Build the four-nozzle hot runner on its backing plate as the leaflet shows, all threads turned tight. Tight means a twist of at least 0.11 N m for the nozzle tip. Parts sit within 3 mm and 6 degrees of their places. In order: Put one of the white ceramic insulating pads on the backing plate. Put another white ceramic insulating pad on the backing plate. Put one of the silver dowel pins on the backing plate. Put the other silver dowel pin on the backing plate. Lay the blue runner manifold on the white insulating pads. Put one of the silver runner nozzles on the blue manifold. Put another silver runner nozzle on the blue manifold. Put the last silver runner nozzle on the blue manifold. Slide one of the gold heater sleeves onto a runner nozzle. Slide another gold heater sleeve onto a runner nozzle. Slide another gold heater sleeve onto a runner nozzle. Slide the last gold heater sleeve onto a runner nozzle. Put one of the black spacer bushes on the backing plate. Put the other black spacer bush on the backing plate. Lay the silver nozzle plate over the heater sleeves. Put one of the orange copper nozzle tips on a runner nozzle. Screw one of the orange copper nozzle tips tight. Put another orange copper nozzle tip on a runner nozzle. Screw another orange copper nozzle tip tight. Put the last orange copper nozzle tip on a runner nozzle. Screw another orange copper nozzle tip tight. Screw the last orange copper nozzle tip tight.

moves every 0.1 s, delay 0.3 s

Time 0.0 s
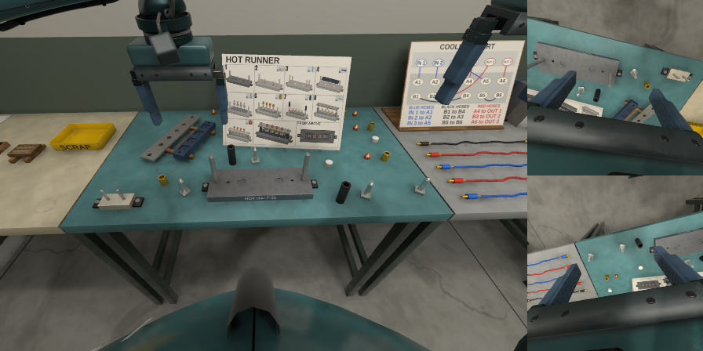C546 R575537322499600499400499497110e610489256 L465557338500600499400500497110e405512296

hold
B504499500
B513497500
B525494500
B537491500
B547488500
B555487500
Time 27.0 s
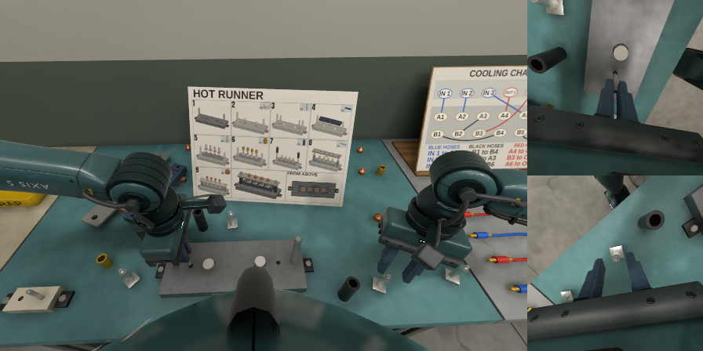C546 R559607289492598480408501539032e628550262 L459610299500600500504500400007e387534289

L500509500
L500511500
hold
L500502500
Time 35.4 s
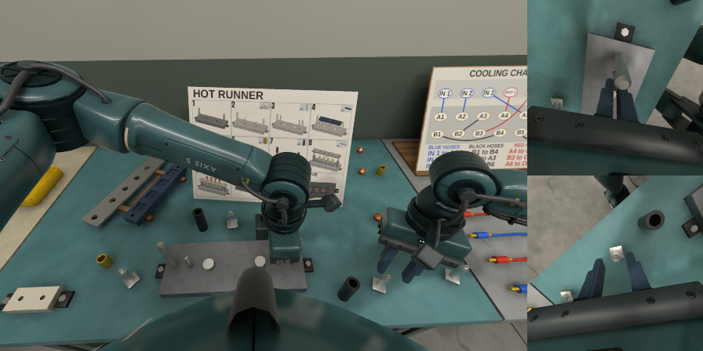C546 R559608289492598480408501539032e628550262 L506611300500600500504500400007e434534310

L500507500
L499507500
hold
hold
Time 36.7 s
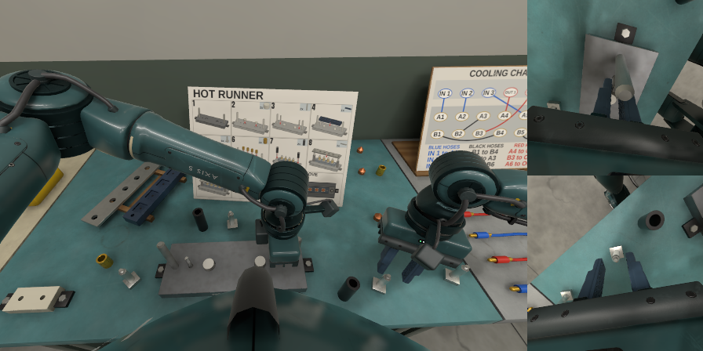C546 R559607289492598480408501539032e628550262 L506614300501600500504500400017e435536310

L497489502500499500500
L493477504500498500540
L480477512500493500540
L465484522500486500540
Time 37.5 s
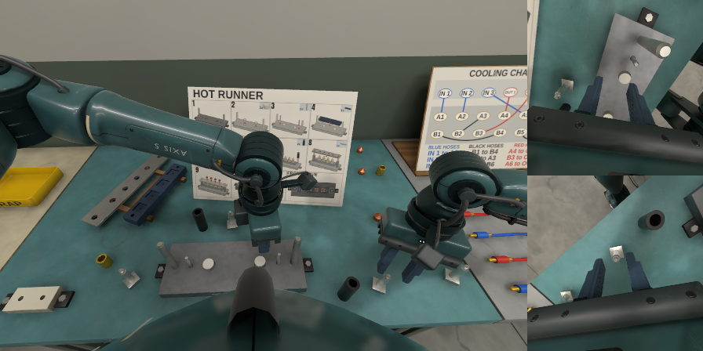C546 R559608289492598480408501539032e628550262 L495605307501600501519500402042e424531308

L455499529500482501500e469497484
L454499528500482500500e469497482
L454499528500482500500
L455500528500482501500
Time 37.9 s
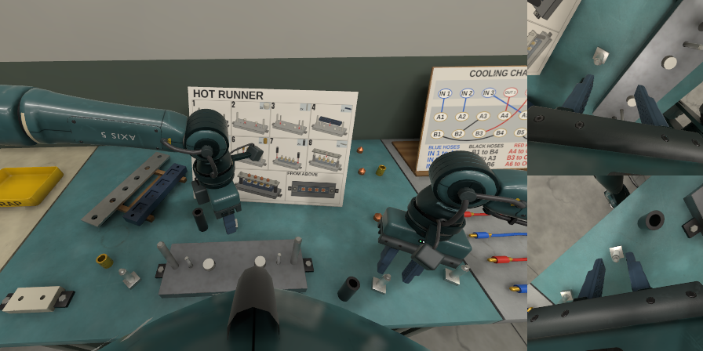C546 R559608289492598480408501539032e628550262 L475605320500600500544500410062e406531302

L455500529500483501500
L455499529500483500500
L455500528500482500500
L455501528500482501500
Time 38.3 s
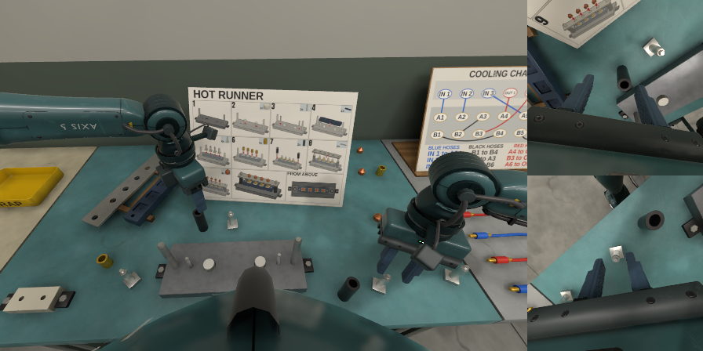C546 R559608289492598480408501539032e628551262 L453605334500600500569500428062e392531293

L456507527500483501500
L458514526501483500500
L470521519501485500500
L483526511500488501500e504508504
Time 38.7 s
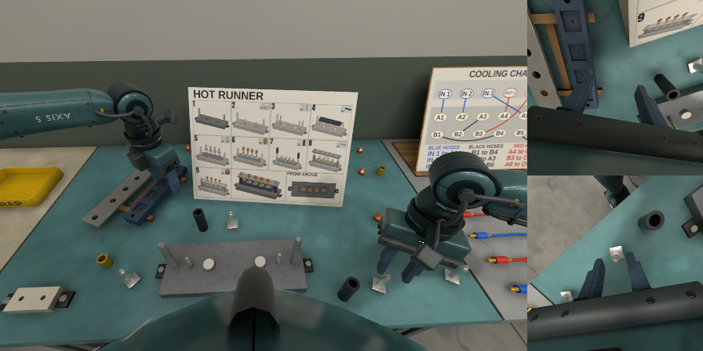C546 R559608289492598480408501539032e628551262 L433606346500600499586500449062e388534289

L494519504500493501500
L499507502
hold
hold
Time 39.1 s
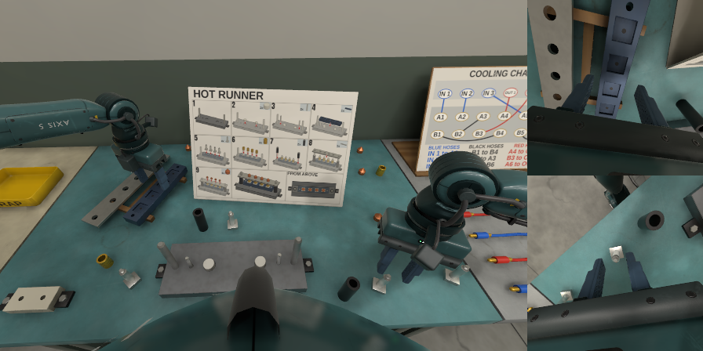C546 R559608289492598480408501539032e628550262 L424615351500600499594500465062e388537290

L500510500500500500500
L500519500
L499521500
L500515500
L500508500
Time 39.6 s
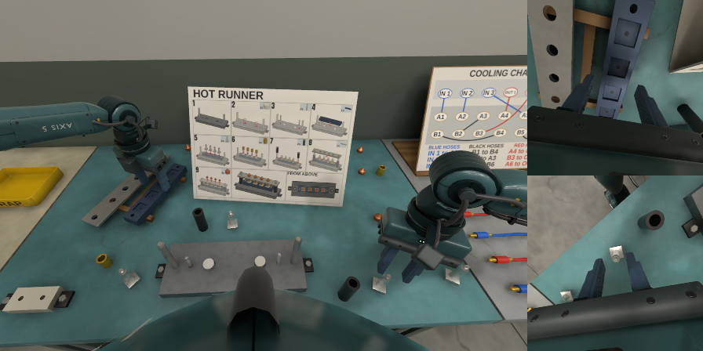C546 R559608289492598480408501539032e628550262 L424618351500600499594500465062e389539290

hold
L500500500
L500500499500500500460
L500500500500500500460
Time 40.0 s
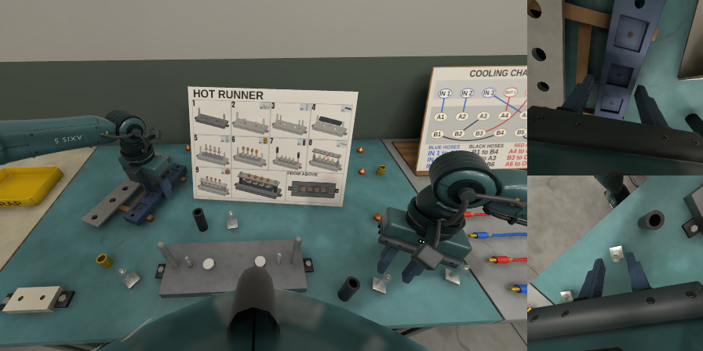C546 R559608289492598480408501539032e628550262 L424623352500600499594500465062e389541291

L500500500500500500460
L501500500500500500460
L500500500500500500460
L500500500500500500490
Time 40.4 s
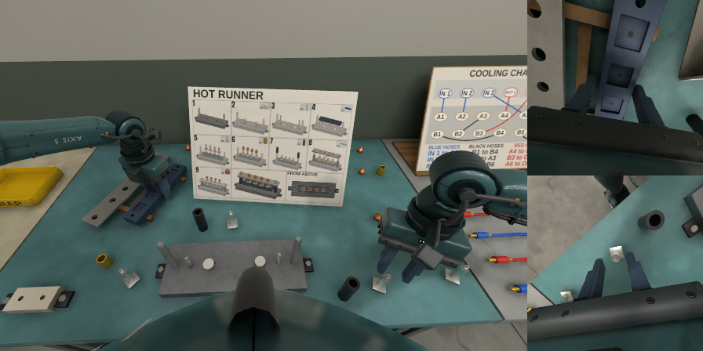C546 R559608289492598480408501539032e628550262 L424623351500600500594500465047e389541291

L500497500500500500490
L500484500500502500490
L500466500500505500500
L501447502501510499500
L502434501501513500500
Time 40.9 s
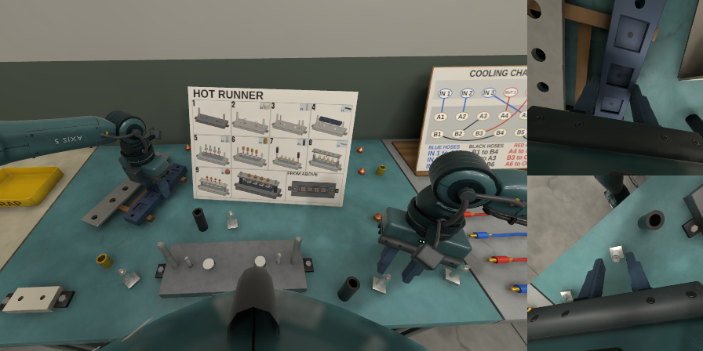C546 R559608289492598480408501539032e628550262 L424623351500600499594500465044e389540290

L504434499501514500500
L507438496501514500500e497475493
L515447486500514500500e498476493
L525456478501514500500e498480493
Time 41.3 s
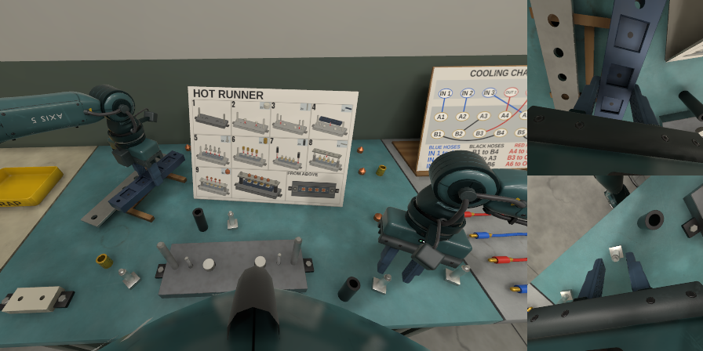C546 R559607289492598480408501539032e628550262 L424603351499600499587500450044e387531287

L535471470501515500500e499486495
L540484466500515499500e501492499
L541493464499514500500e503495502
L541496464500514500500e507494505
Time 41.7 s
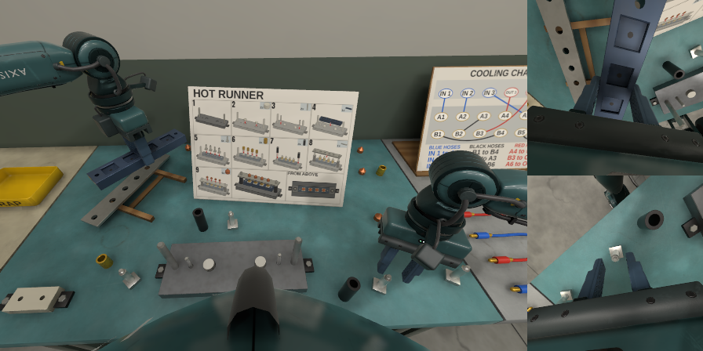C546 R559607289492598480408501539032e628550262 L432584344499600500574500433044e386524285

L542497463500515500500e510495508
L542497463500515500500e514494511
L542498463500514499500e518493513
L541498464500514499500e520493514
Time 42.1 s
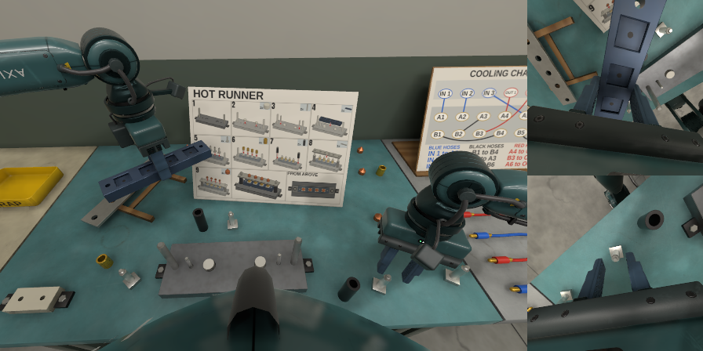C546 R559608289492598480408501539032e628550262 L449582329499600500557500418044e388522287

L541501463500515500500e525494517
L540505464500515500500e529496519
L535517469500514500500e530504520
L529530475500514499500e529512519
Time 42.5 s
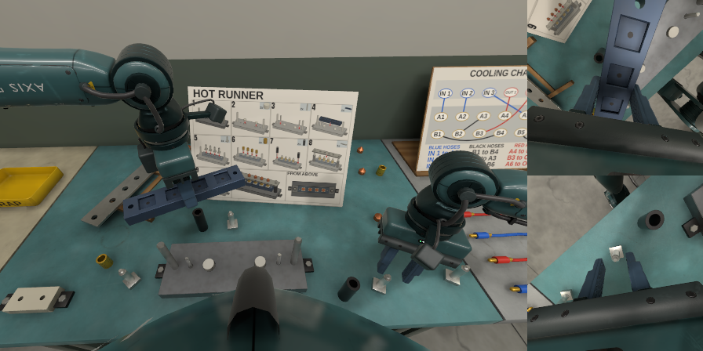C546 R559607289492598480408501539032e628550262 L467583313500600500538500407044e397520293

L518539484499514500500e522517515
L509540492499513500500e514521511
L503531498500509500500e508520507
L500519500500506500500e503512503
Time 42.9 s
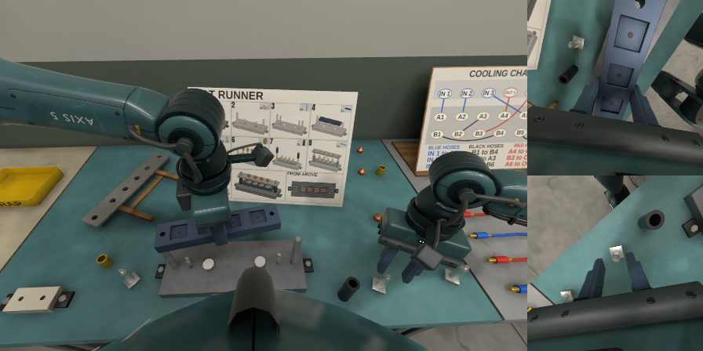C546 R559608289492598480408501539032e628551262 L481595300500600500516500401044e409524302

L499507500e500504500
Le499499499
hold
hold
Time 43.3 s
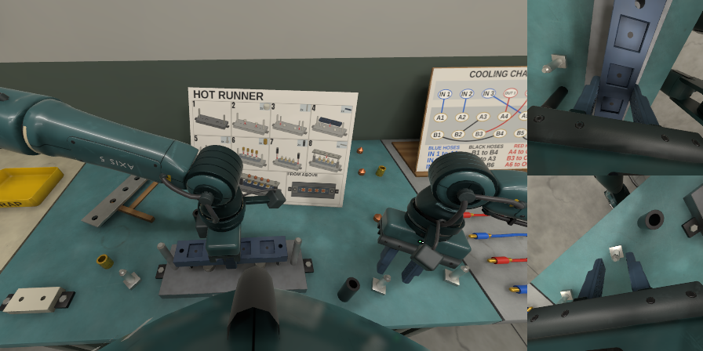C546 R559608289492598480408501539032e628551262 L482608299500600499504499400044e411531304

R500512500 L501499500
R501524499 L501503500500500499500
R501526499 L500504500
R500520499500500500467 L500504500
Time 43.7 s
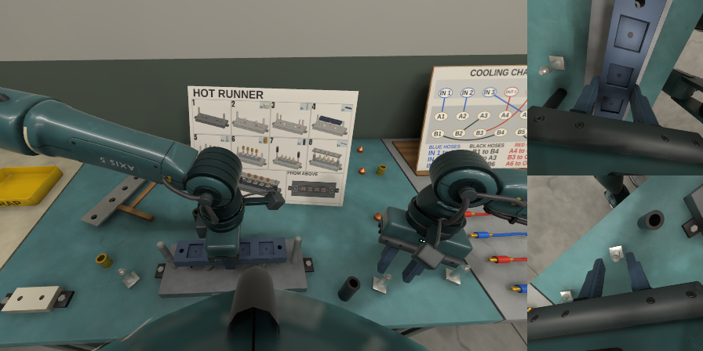C546 R559607289492598480408501539032e628550262 L482608299500600499504499400044e411530304

R499511499 L500507499
R500504500 L500510499
R501500500501500500500 L500511500
Re501499498 L500509500e504505502
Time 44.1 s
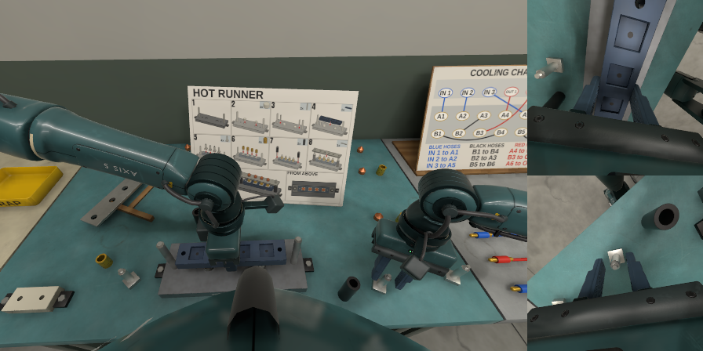C546 R559618289493598480408501539027e627554262 L483612299501600499504499400044e411534304

L500503499e502498501
hold
hold
hold
